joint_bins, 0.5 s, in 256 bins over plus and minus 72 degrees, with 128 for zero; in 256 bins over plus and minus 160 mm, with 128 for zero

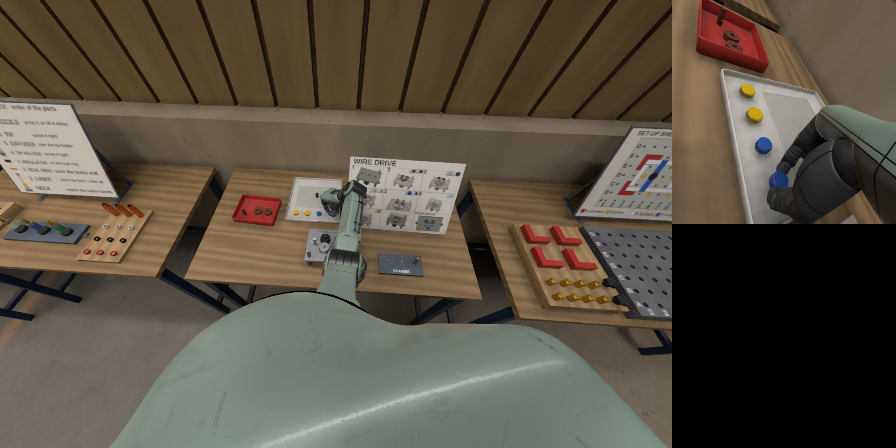R joints 35 35 51 32 -65 -60, 684 -293 32, 0 0 -100, 96 28 0, 8, tips 19 37 148, 21 74 150, 8 53 78, -13 49 70. Torso joints 720. Base. Head -26 56. Camera 94 -32 888, 50 -25 -83, -44 -90 0

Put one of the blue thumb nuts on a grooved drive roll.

132 115 171 128 96 133 0 128 128 128 128 128 128 128 128 127 127 130 127 128 128 128 128 128 128
